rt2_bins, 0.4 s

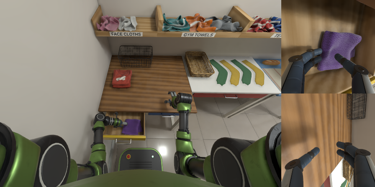R 560 -247 872, 78 9 -62, 62 -1 78, 43, tips 0 -31 146, 12 30 147, -12 30 147. L 376 149 705, 10 -38 -92, -7 -93 37, 32, tips 0 26 146, 12 -24 146, -12 -24 147. Base. Head 0 57. Camera 102 0 1639, 54 0 -84, 0 -100 0

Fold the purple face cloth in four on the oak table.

0 128 128 128 128 128 128 167 128 128 128 128 128 128 128 128 128 129 140 161 149 125 131 190 128 128 128 128 128 128 128 128 128 128 128 128 128 128
